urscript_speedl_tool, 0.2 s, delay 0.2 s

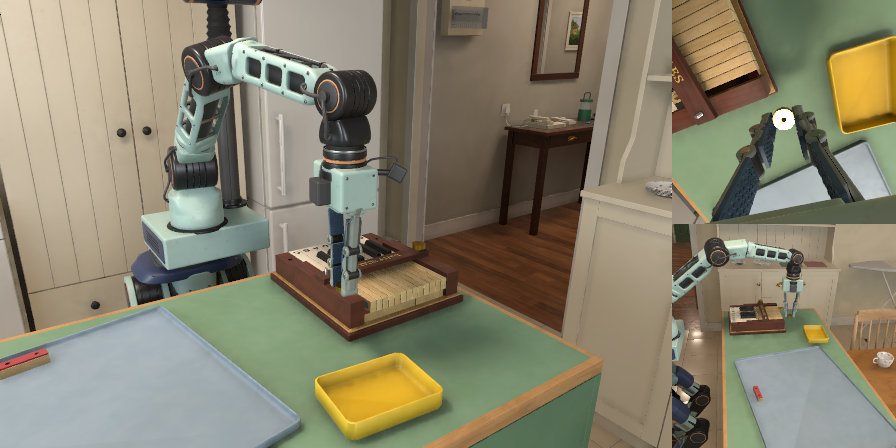R 11 343 740, -1 100 1, 45 1 -89, 25. Base. Camera 472, 0 32 95, 100 0 0

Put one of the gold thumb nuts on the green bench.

speedl(in_tool([0.009, 0.038, 0.109, 0.04, 0.00, 1.89]), a=5)
rq_move(224)
set_base([0.000, 0.000, 0.00])
